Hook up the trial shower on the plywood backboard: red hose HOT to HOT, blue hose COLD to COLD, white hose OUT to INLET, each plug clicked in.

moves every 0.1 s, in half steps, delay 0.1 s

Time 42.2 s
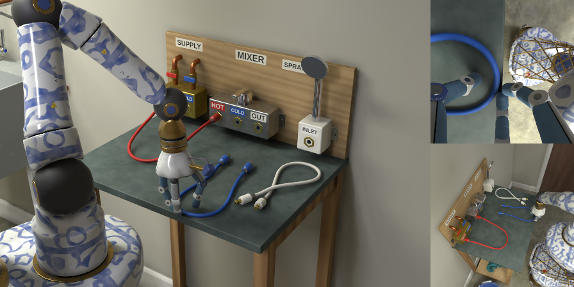C527 R476686532504600492412500453023t500459647i507504647m493504647e412570529

R500446500491474495500e440510495
R499438502488468493500
R503442503488466493500
R504448508486464493500
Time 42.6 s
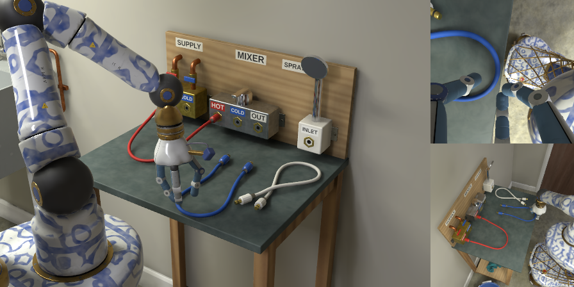C527 R476675532510599487422499438023t500459647i507504647m493504647e401571526

R504454512486464491500
R508462518488466491500
R512470526489466490500
R512482530491464490500
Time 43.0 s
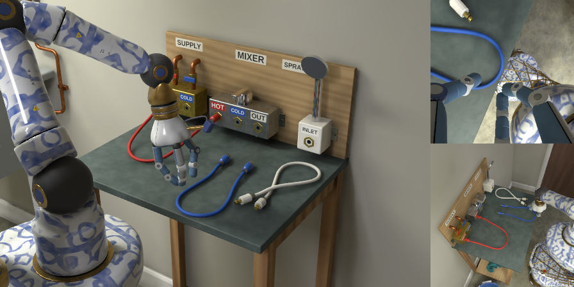C527 R478666535520596482440497420023t500459647i507504647m493504647e394573524

R513490535491464490500
R515494535493464489500e496500494
R515496535494464487500e496498492
R513498535495464490500e498496493
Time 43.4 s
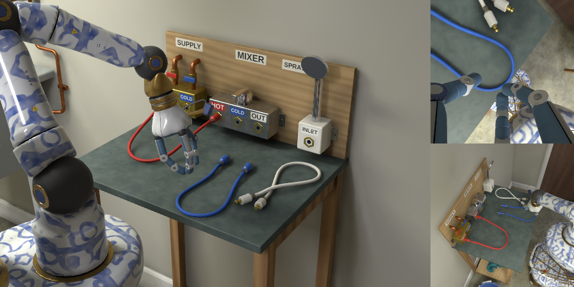C527 R481664543532593483464496407023t500459647i507504647m493504647e393573523

R515498535495464490500e500496494
R515498533496464488500e501496492
R515498533498464489500e504494489
R515500533498464489500e509490488
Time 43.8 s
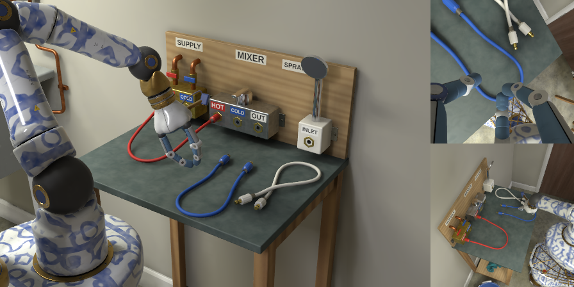C527 R485664550543590490490494401023t500459647i507504647m493504647e393572521

R515500533498464489500e513488488
R515500533500464489500e516486487
R517500536501464492500e522486487
R517500536501464492500e528484487
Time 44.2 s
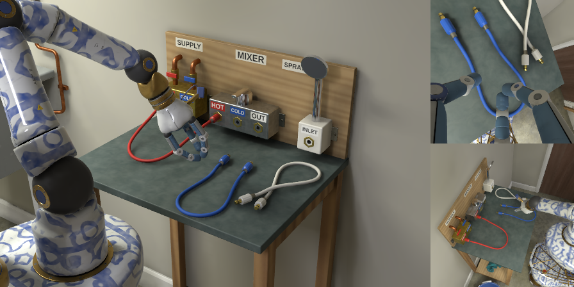C527 R488664558551586502516492402023t500459647i507504647m493504647e397569519

R518500537501464492500
R518502537501462492500
R520504539503462491500
R520508539503464492500
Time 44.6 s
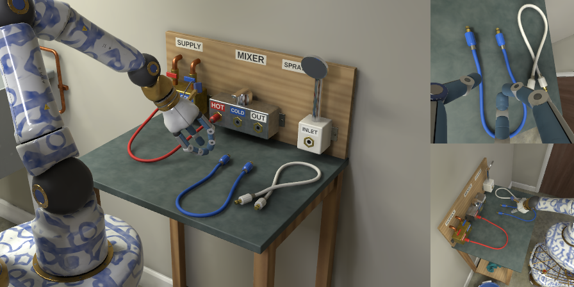C527 R492664567554583516542490410023t500459647i507504647m493504647e405566517

R521512542503464492500
R522516544503462492500
R522520544502462494500
R523530542504464495500
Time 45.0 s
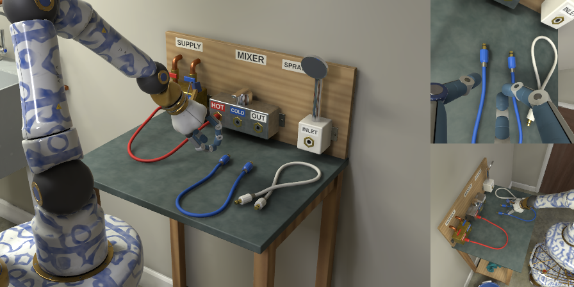C527 R496667577551580532565488425023t500459647i507504647m493504647e419564517

R521536542504466495500
R515536535503476497500
R510536525503486499500
R503526514502492501500
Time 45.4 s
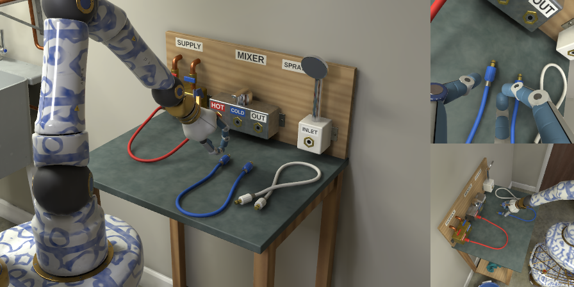C527 R500675585546578543578487439023t500459647i507504647m493504647e434565521

R500510504502496501500
hold
hold
R508516501
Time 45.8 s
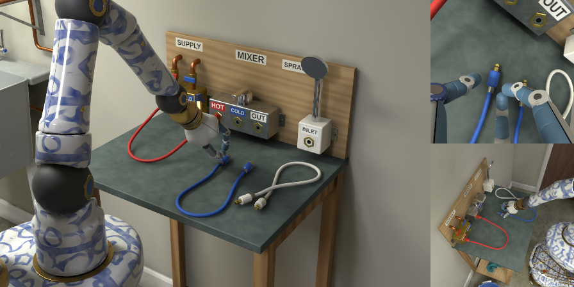C527 R500677586545577545580488441023t500459647i507504647m493504647e435566521

R516530504500498500500
R518534504
R512532502
R504528500
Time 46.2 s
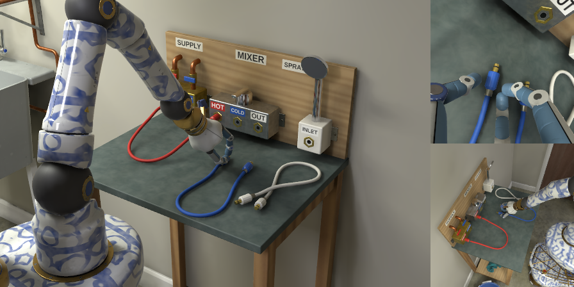C527 R503683587545577545580488442023t500459647i507504647m493504647e441569526

R502522501
hold
R500504500
hold
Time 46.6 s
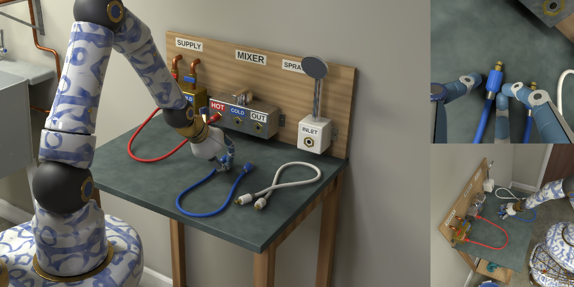C527 R504687587544577546580488442023t500459647i507504647m493504647e442570528

hold
Rt500503500i497499500m503498500
Rt500505500i496498500m504498500
hold
Rt500505500
Rt500505500
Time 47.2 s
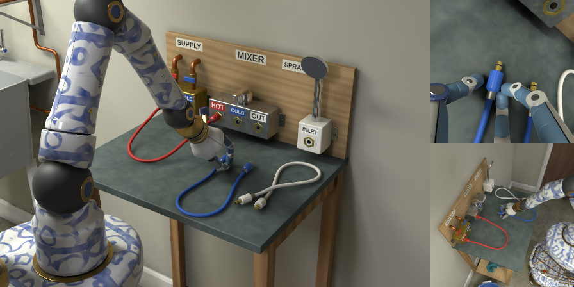C527 R503687587544577546580488442018t500463647i506503648m493503648e442570528

Rt500505500
Rt500505500
Rt500505500
Rt500505500
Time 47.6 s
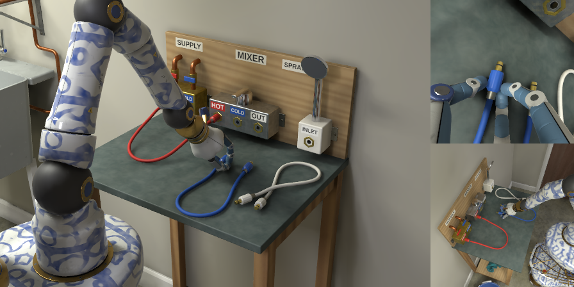C527 R503687587544577545580488442014t500469647i506503648m493503648e442570528

Rt500505498i490495494m510495494
Rt500517493i475487482m524487482
Rt500527486i465481467m535481467
R500500500i466482468m534482469
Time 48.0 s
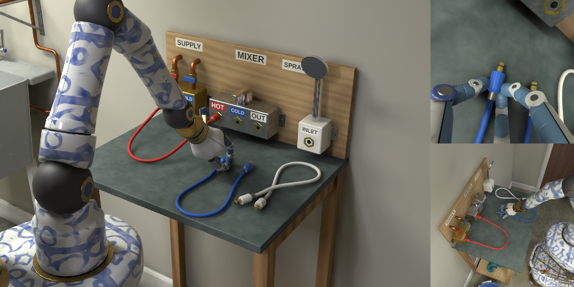C527 R504687587544577545580488442010t500472646i505502647m494502647e442570528

hold
R500496500t500525488
R497476503
R493450506
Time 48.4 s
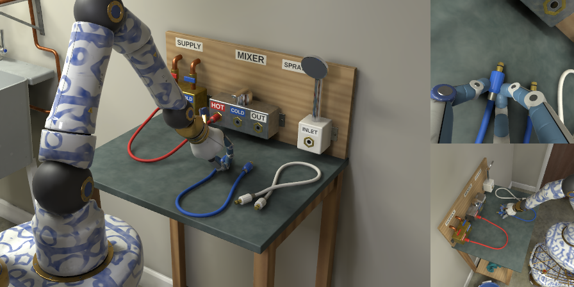C527 R503686587544577545580488442009t500473645i505501647m495501647e441570527

R485426512506500496500
R478412520509502493500
R462416535512502490500t500527487i465481466m535482467
R445430550514504490500t500530484i462480460m538480461
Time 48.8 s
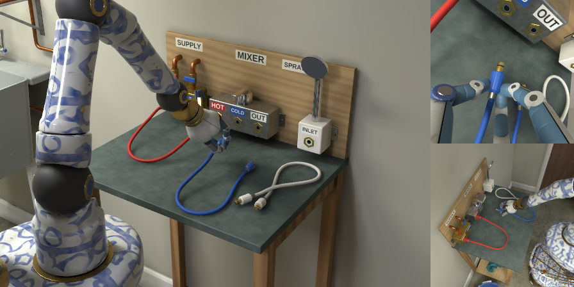C527 R500670591548573549579488440008t500473645i505501647m495501647e429564519

R432456562512506492500t500533481i459478454m540478455
R423476570509506493500t500535480i458478451m541478452
R419488577504506495500
R417498576498506499500t500534480
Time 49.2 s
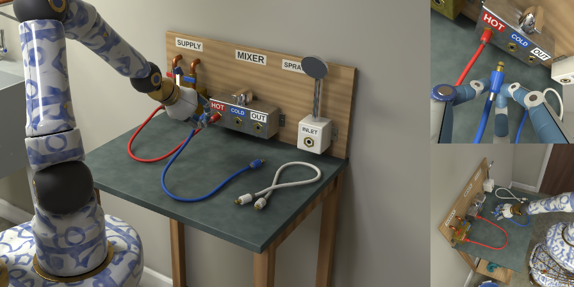C527 R486661604553567552576488436008t500474645i505501647m495501646e407570526

R418506578494508504500e406562546
R427514577490508509500e435562549
R447530574488508510500e465560555
R464544570490506511500e489558560
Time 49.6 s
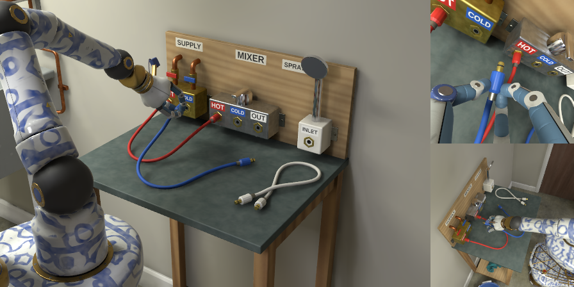C527 R471663619554570546573488433008t500474645i505501647m495501646e393580533

R484546560492504510500
R498542551493502508500
R511530540
R514518531499500502500
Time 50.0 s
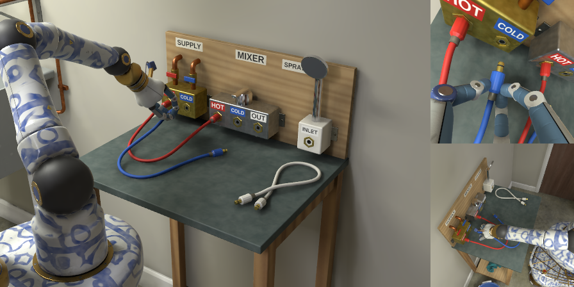C527 R467673633551577538571487431008t500474645i505501647m495501646e394593548

R511506517
Rt500529485i462479460m537480461
Rt500524488i467482468m533482469
hold
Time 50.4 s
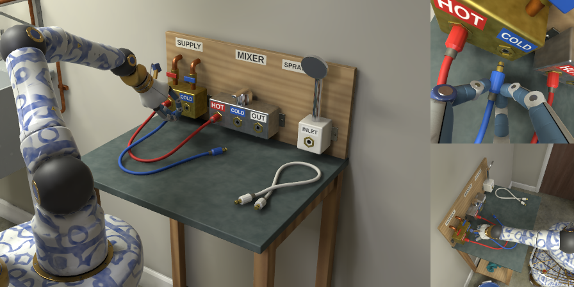C527 R468675636550578538571488431008t500474645i505501647m495501647e395595550

R500498500
R507496509495504502500
R512496519492506505500
R514498520493504506500
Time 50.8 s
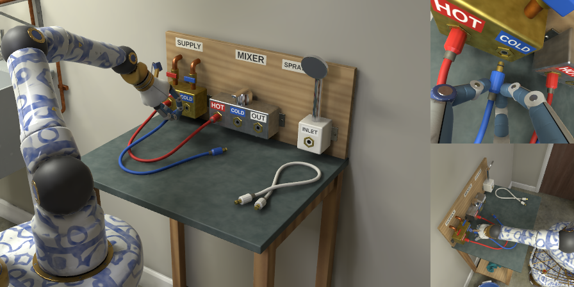C527 R470674638550580534570487430008t500474645i505501647m495501647e397597552

R512498515
R508498512
R507500511
R505500508
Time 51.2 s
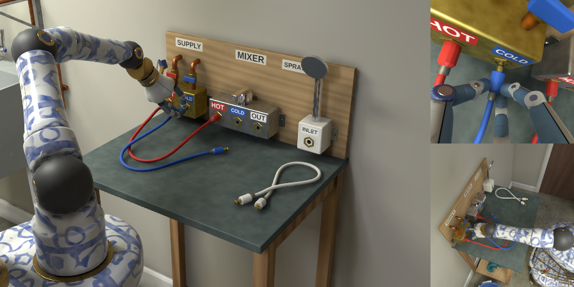C527 R472674641549581533569487429008t500474645i505501647m495501647e400598554

R504498508
R502498505
Rt500528486i463480463m536481463
Rt500531483i461479457m539479457
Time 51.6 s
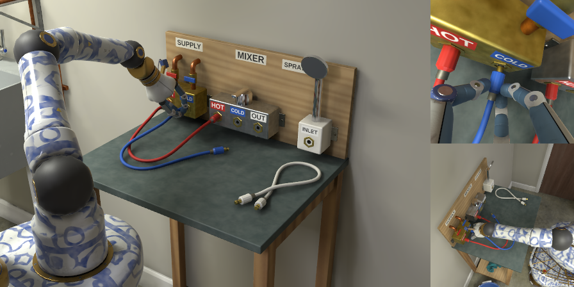C527 R472674642549581533570487429008t500474645i505501647m495501647e401599555

Rt500534480i459477451m541478452
R503498503
R507500509
R512500515
R517500519
R517504517
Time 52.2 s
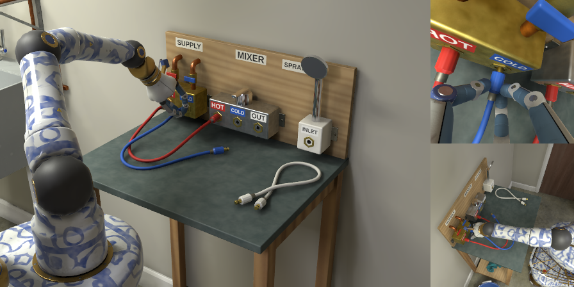C527 R473675643548581533570487429008t500474645i504502647m495501647e402600556

R518502520
R522504521m542477451
R520502520
hold
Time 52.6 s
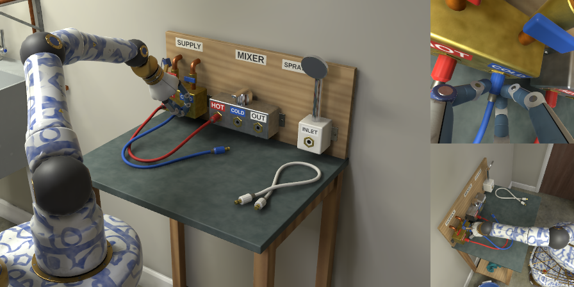C527 R474675644548581533570487430007t500475644i503502647m494502647e404601557

hold
R505502504
R498500495
R496500494
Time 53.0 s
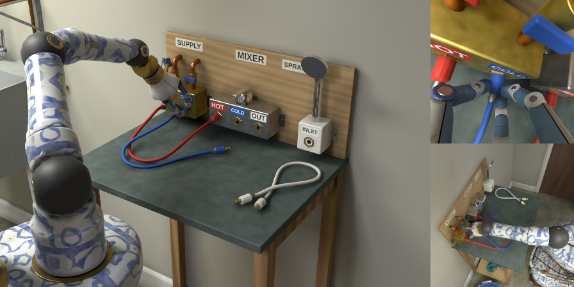C527 R474675644548581533570487430007t500475644i504502647m494502647e403600556

hold
Rt500531483i461478455m540478455
Rt500532482i460478454
Rt500516492i470483472m530484472
Rt500480500i503502500m498502500
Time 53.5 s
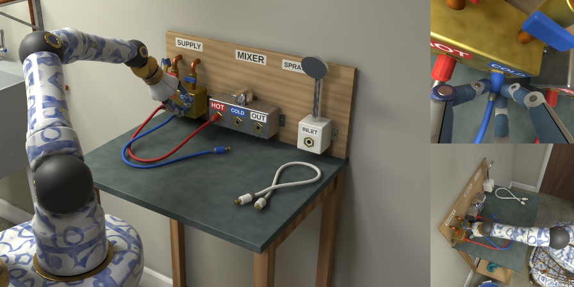C527 R474675644549581534570487429008t500474644i504502647m495501647e403600556

Rt500478499
Rt500478498
Rt500492500
Rt500504502i499500499
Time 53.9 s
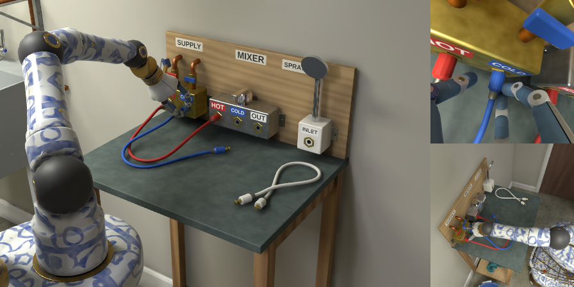C527 R473675644549581533570487429028t500451643i508504647m493503647e402600556

Rt500508503i499500499
hold
hold
hold
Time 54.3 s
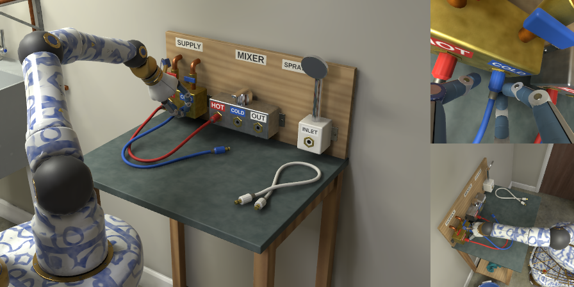C527 R473675644549581533570487429023t500459646i507504647m492503647e402600556

hold
R492476480
R487454459501504498500
R499448438504514495500
R520460428508524490500
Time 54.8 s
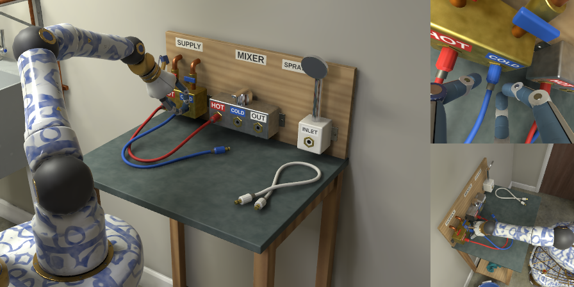C527 R472668638550580533568487428022t500459646i507504647m492503647e398594550

R534476430509532488500
R541488434506534489500
R546498438503536492500
R546504440501538496500
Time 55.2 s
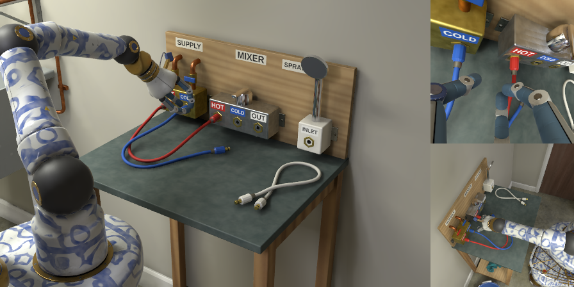C527 R480664623562574525549488414022t500459646i507504647m492503647e390595547

R542514443500538500500
R542526445499536504500
R539540452498532506500
R534548459498528506500
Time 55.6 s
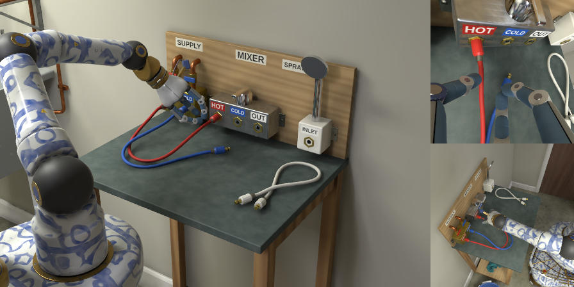C527 R489668610566575508524488404022t500459646i507504647m492503647e391601552

R524546470499518504500
R514540480499508502500
R509522488499504502500
hold
